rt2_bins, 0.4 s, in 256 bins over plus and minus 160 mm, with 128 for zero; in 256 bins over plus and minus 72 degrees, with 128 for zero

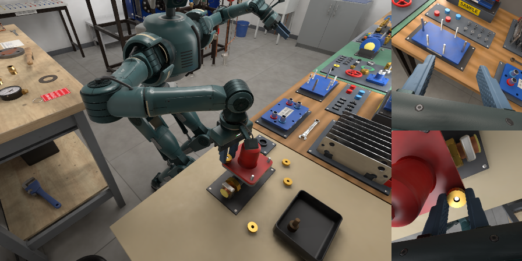R 427 -382 901, 1 0 -100, -51 -86 -1, 25. L 464 382 1047, 84 0 -55, 0 -100 -1, 60. Base. Camera 503 -777 1354, -31 67 -67, 90 43 1

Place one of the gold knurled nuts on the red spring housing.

0 128 128 128 128 129 42 255 128 128 128 128 128 128 115 128 128 128
